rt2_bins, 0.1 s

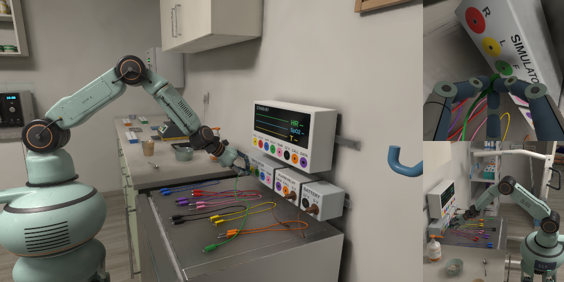R -168 -729 91, -4 -78 -63, -87 -28 40, 9, tips 0 -14 146, 7 4 143, -12 7 146. Base. Camera -1095 -196 483, 90 -36 -24, -38 -93 0

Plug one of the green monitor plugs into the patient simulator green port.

0 128 127 127 128 128 127 255 128 128 128 128 128 128 127 128 129 128 128 128
